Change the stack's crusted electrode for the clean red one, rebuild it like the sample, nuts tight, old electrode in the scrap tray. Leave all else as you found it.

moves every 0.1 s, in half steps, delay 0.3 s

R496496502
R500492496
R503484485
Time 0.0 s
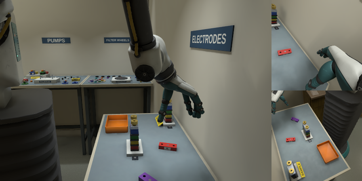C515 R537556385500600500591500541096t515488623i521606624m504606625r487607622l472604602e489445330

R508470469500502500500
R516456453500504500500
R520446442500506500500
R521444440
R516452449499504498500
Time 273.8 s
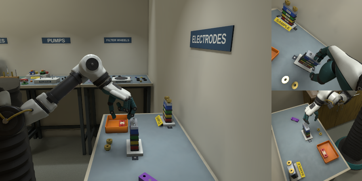C515 R487573421500600500600500502042t515519624i524575625m506576625r490540566l479539559e396564390

R482560500
R494538501
R499516503
hold
hold
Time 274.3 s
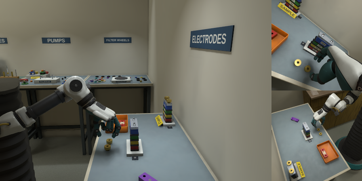C515 R476591420500600500600500498042t515519624i524575625m506576625r490540566l479539559e382569389

hold
hold
hold
R501496502
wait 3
R499512503
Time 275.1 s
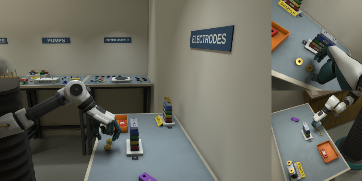C515 R476592420500600500600500498042t515519624i524575625m506576625r490540566l479539559e382569389

R501526502
R499538503
R499542503
R499536503
R499522503
R498508501
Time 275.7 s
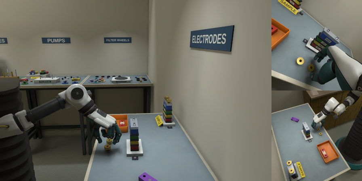C515 R476597420500600500600500498042t515519624i524575625m506576625r490540566l479539559e380569389

R498502501
hold
hold
hold
Rt500505500i500495500m500495500
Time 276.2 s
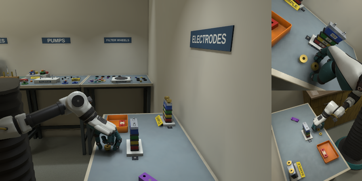C515 R476603420500600500600500498042t515519624i524575625m506576625r490540566l479539559e379570390

hold
Ri500495500m500495500
Rt500504500i500495500m500495500
Ri500495500m500495500
Rt500504500i500495500m500495500
Rt500504500i500495500m500495500
Rt500504500i500495500m500495500
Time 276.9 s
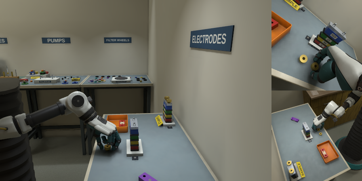C515 R476603420500600500600500498029t515524624i524568625m506568626r490540566l479539559e379570390

Rt500504500i500495500m500494500
Rt500499500i499500500m500497500
Rt500507498i499497499m500498498r500500499
Rt501513496i499495498m500496497r500500497l500501498
Rl501500497
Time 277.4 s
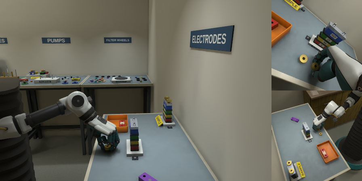C515 R476603420500600500600500498020t515527625i524562626m506562626r490540566l479539559e379570390

Ri499494498m500495498r500500497l501501497
R498490501r500500497l501501498
R498478501r500500497l501500498
R501456502t501511497m499494498r500500497l500500498
R502432504498496501500t501512497r500500497l500500498
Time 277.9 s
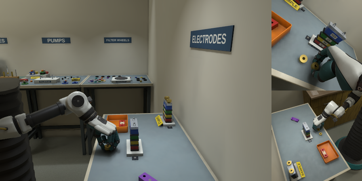C515 R476603420500600500600500498018t515529624i524563625m507562625r490540563l479539557e379570390

R507416505498484501500i499493498l500500498
R513412507500470500500t501513497r500501497l500501498
R523424509500452500500t502515496i499492497m500493497l500501498
R528440510500436500500
R532454510500426500500t502515496i498492498r500501499l500501499
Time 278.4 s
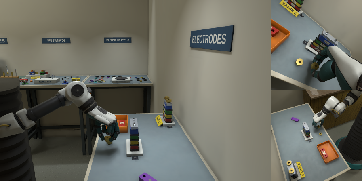C515 R477589420500600500600500506018t515529624i524562625m506562625r490540559l479540553e386567386

R533462512501422502500
R536466513501420502500
R537466515502420499500r499502499
R537466515502422499500
R536468513501422502500
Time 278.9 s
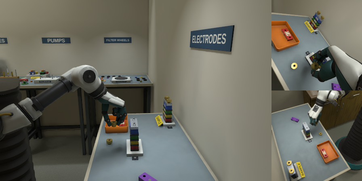C515 R485576422499600499579501561018t515529624i524562626m506561625r490541557l478542551e404554370

R535466511501422502500
R536466513502420499500
R533468512501422497500
R533468512500424500500
R528476510500434500500
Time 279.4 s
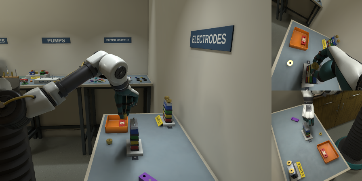C515 R494569425499600499527501596018t515529624i524562626m506561625r490543556l478542551e419545377

R519492510500448500500
R509512504499466498500
R501524502499482498500
R497524499499492498500
hold
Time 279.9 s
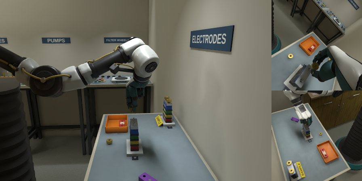C515 R503565428499600500464500593018t515529624i524562626m506561625r490543556l478542551e438528401

hold
hold
R496496502
R496498502
R496504502
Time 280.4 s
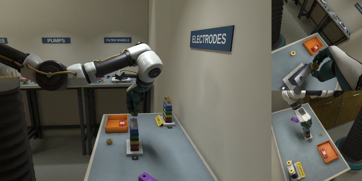C515 R503569428500600500459500591018t515529624i524562626m506561625r490543556l478542551e438527403

R495512503500498500500
R495514503
R496512502500502500500
R496504500499516498500t500515496i499491497
R494500497499534498500
R494498497500558500500
